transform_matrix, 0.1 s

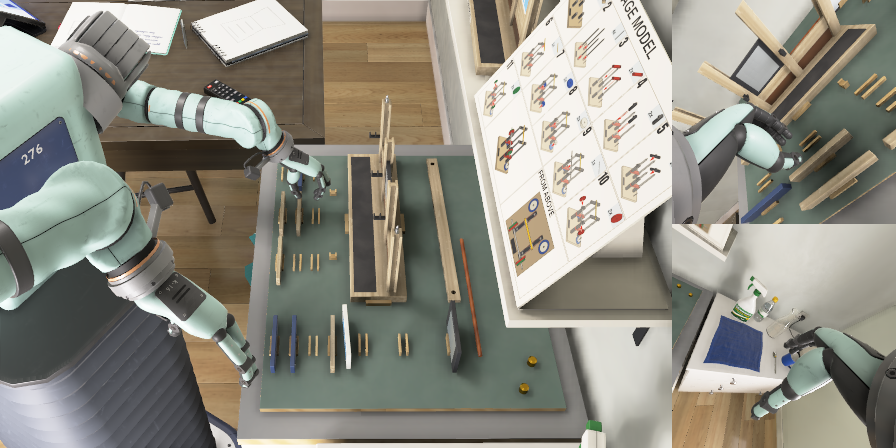R 430 -55 453, 0 0 -100, 100 0 0, 81, tips 13 -10 103, 18 89 104, 3 90 105. L 184 484 67, 0 1 -100, -85 -53 0, 22, tips 13 -22 105, 18 -57 105, 3 -57 105. Base. Camera 746 -316 1106, -34 56 -76, 85 53 0
right matrix: 0.000 1.000 0.002 0.430 1.000 0.000 -0.001 -0.055 -0.001 0.002 -1.000 0.453; gripper: 0.081; thumb: 0.013 -0.010 0.103; index: 0.018 0.089 0.104; middle: 0.003 0.090 0.105
left matrix: 0.532 -0.847 -0.004 0.184 -0.847 -0.532 0.006 0.484 -0.007 0.000 -1.000 0.067; gripper: 0.022; thumb: 0.013 -0.022 0.105; index: 0.018 -0.057 0.105; middle: 0.003 -0.057 0.105
base: 0.000 0.000 0.000

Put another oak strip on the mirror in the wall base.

right matrix: 0.000 1.000 0.002 0.430 1.000 0.000 0.000 -0.055 0.000 0.002 -1.000 0.453
left matrix: 0.525 -0.851 0.001 0.175 -0.851 -0.525 -0.001 0.464 0.002 0.000 -1.000 0.057; thumb: 0.013 -0.021 0.105; index: 0.017 -0.057 0.105
